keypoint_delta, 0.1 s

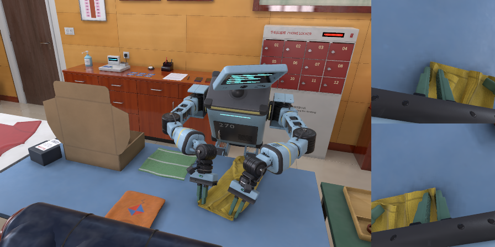R 76 759 887, -9 90 -43, -83 17 53, 13. L 202 759 812, -37 87 -31, -83 -17 53, 14. Base. Camera 1536, 0 41 91, 100 -1 0

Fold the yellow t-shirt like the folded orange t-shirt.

R500503499504499497496501502 L500503499503501498496499503 B500500500
